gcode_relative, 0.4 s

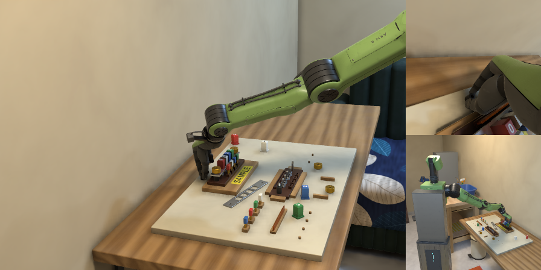R 398 -700 858, 0 0 -100, -29 -96 0, 2, tips 15 34 124, 16 59 125, 6 43 72, -10 40 64. Base. Camera 1226 441 1491, -56 -76 -34, -80 60 -5

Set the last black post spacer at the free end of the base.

G91 G1 X0.9 Y0.0 Z29.6 A1.1 B2.4 C-2.5 S0.6
M100 (middle) 0.0 0.2 -2.2
M100 (ring) 0.0 0.1 -1.7
